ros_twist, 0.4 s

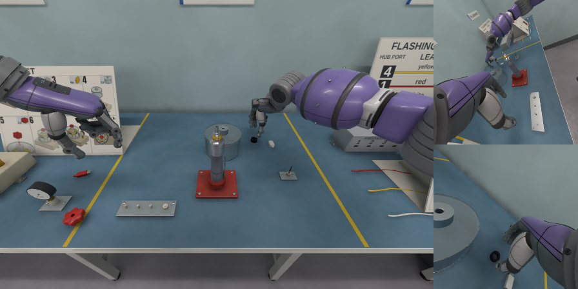R 723 -149 60, 0 0 -100, 99 17 0, 47, tips 15 16 124, 23 78 125, 7 78 125, -10 40 66. L 450 235 203, 0 1 -100, -49 87 0, 32, tips 15 -14 124, 15 -79 126, 6 -44 74, -10 -40 65. Base. Head 0 40. Camera 202 0 419, 77 0 -64, 0 -100 0

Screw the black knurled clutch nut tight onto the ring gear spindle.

right_twist: {linear: {x: 0.001, y: 0.001, z: -0.007}, angular: {x: 0.00, y: 0.00, z: 0.02}}
right_gripper: {position: 0.047}
right_thumb: {thumb_x: 0.000, thumb_y: 0.000, thumb_z: 0.000}
right_index: {index_x: 0.000, index_y: 0.000, index_z: 0.000}
right_middle: {middle_x: 0.000, middle_y: 0.000, middle_z: 0.000}
right_ring: {ring_x: 0.000, ring_y: 0.000, ring_z: 0.000}
left_twist: {linear: {x: 0.000, y: 0.000, z: 0.000}, angular: {x: 0.00, y: 0.00, z: 0.00}}
left_gripper: {position: 0.032}
left_thumb: {thumb_x: 0.000, thumb_y: 0.000, thumb_z: 0.000}
left_index: {index_x: 0.000, index_y: 0.000, index_z: 0.000}
left_middle: {middle_x: 0.000, middle_y: 0.000, middle_z: 0.000}
left_ring: {ring_x: 0.000, ring_y: 0.000, ring_z: 0.000}
cmd_vel: {linear: {x: 0.000, y: 0.000}, angular: {z: 0.000}}
head: {pan: 0.00, tilt: 0.00}
